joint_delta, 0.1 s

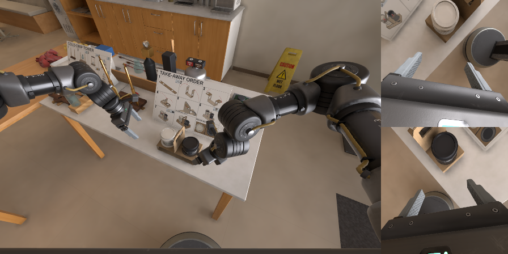R joints 87 16 -106 126 -69 -36 -20, 444 -59 186, 35 25 -91, 57 -82 0, 95. L joints 90 38 -107 85 -56 14 -126, 586 243 186, 3 -36 -93, -100 -8 0, 96. Torso joints 844. Base. Head 0 50. Camera 128 0 735, 64 0 -77, 0 -100 0

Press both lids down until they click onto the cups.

R501498500500499501502500 E501500
